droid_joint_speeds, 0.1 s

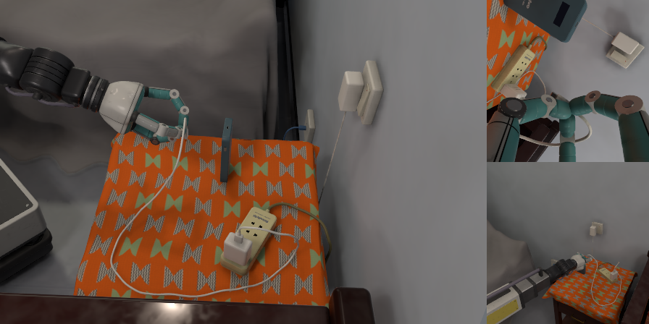R joints -28 53 60 26 -23 -28, 714 410 755, 72 59 -36, 28 23 93, 0, tips 0 -4 132, 9 4 133, -9 5 133. Torso joints 363. Camera 1221 9 1382, -45 50 -74, 69 72 6

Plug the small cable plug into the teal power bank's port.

[-0.04, 0.081, 0.081, -0.06, 0.04, 0.07, 1.00, 0.000, 0.000, 0.000, 0.000, 0.000, 0.000, 0.000, 0.000, 0.000, 0.000]
